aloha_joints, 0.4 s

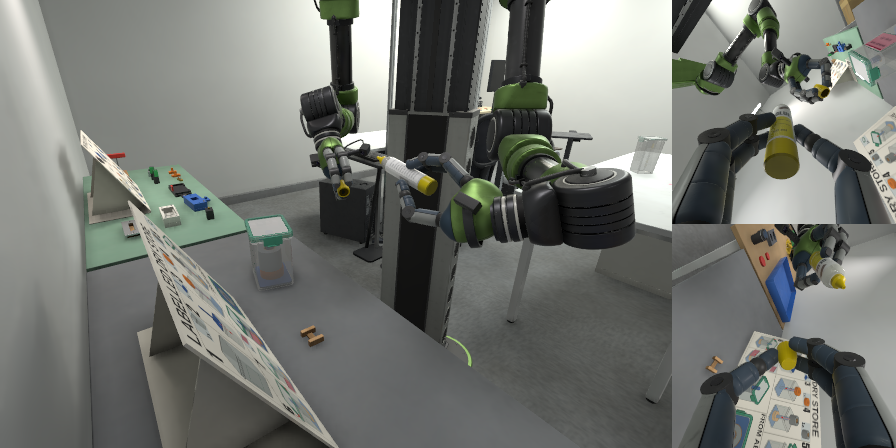R joints -21 -21 127 16 -77 -16, 444 2 264, 71 64 -29, 31 9 95, 10, tips 0 -13 144, 12 14 146, -12 14 146. L joints 19 14 78 -109 105 45, 479 145 311, -37 -91 21, 54 -39 -75, 16, tips 0 16 144, 12 -17 146, -12 -15 146. Torso joints 759. Base. Camera 989 316 457, -79 -48 -39, -51 86 -1
[0.334, 0.236, 1.366, -1.900, 1.833, 0.783, 0.12, 0.000, 0.016, 0.144, 0.012, -0.017, 0.146, -0.012, -0.015, 0.146, -0.369, -0.364, 2.219, 0.285, -1.337, -0.272, 0.08, 0.000, -0.013, 0.144, 0.012, 0.014, 0.146, -0.012, 0.014, 0.146, 0.759, 0.000, 0.000, 0.000]

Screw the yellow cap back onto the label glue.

[0.334, 0.236, 1.366, -1.899, 1.833, 0.783, 0.01, 0.000, -0.003, 0.135, 0.012, 0.000, 0.139, -0.012, -0.001, 0.140, -0.330, -0.355, 2.263, 0.287, -1.313, -0.650, 0.00, 0.000, 0.005, 0.136, 0.012, -0.002, 0.139, -0.012, -0.002, 0.139, 0.759, 0.000, 0.000, 0.000]
